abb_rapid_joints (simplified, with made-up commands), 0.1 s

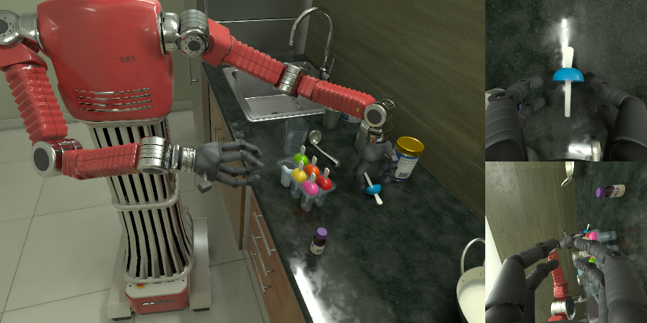R joints 43 -13 -58 81 66 -39 151, 410 374 1100, 3 98 -18, -7 -18 -98, 24, tips 18 -20 146, 18 20 147, -18 20 147, -18 -20 147. L joints -15 59 37 73 -125 86 -118, 301 784 913, 16 12 -98, 10 -99 -11, 68, tips 18 42 146, 18 -42 146, -18 -42 146, -18 42 147. Torso joints 520. Camera 957 257 1591, -75 12 -65, 13 99 3
T_ROB_R: MoveAbsJ [42.8,-13.0,-57.6,81.2,65.8,-39.2,150.8], v10, fine, tool0;
T_ROB_R: g_MoveTo 23.9;
T_ROB_R: Set_thumb [18.4,-19.9,146.4];
T_ROB_R: Set_index [18.4,20.0,146.7];
T_ROB_R: Set_middle [-18.4,20.0,146.7];
T_ROB_R: Set_ring [-18.4,-20.0,146.7];
T_ROB_L: MoveAbsJ [-14.9,59.3,36.9,73.4,-124.6,85.5,-117.8], v10, fine, tool0;
T_ROB_L: g_MoveTo 68.3;
T_ROB_L: Set_thumb [18.4,42.4,146.4];
T_ROB_L: Set_index [18.4,-41.9,146.3];
T_ROB_L: Set_middle [-18.4,-41.9,146.3];
T_ROB_L: Set_ring [-18.4,41.7,146.5];
Set_torso [519.7];

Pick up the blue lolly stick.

T_ROB_R: MoveAbsJ [42.9,-13.0,-57.6,81.2,65.8,-39.2,150.9], v10, fine, tool0;
T_ROB_R: Set_thumb [18.4,-20.4,146.5];
T_ROB_R: Set_index [18.4,19.6,146.7];
T_ROB_R: Set_middle [-18.4,19.6,146.7];
T_ROB_R: Set_ring [-18.4,-19.6,146.7];
T_ROB_L: MoveAbsJ [-13.1,58.8,34.7,71.4,-125.2,83.7,-118.5], v100, fine, tool0;
T_ROB_L: Set_index [18.4,-42.1,146.1];
T_ROB_L: Set_middle [-18.4,-42.1,146.1];
T_ROB_L: Set_ring [-18.4,41.8,146.4];
